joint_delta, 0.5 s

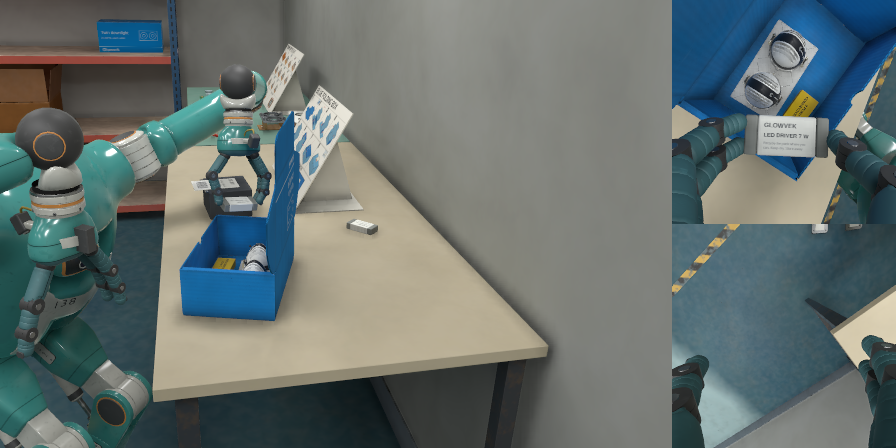R joints 140 96 -76 104 -67 110 135, 461 -340 169, 0 -2 -100, 3 100 -2, 126, tips 0 -75 145, 12 74 147, -12 74 147. L joints 141 93 -71 126 -59 87 -60, 409 186 154, 12 -24 -96, -63 -77 11, 68, tips 0 45 146, 12 -40 147, -12 -40 147. Torso joints 279. Base. Camera 1013 -863 591, -32 87 -38, 93 36 3

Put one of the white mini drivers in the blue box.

R500500500500500500500500t500501500i500500499m500500499 L439289489400402400323485t500485499i500512499m500512499 B500500500
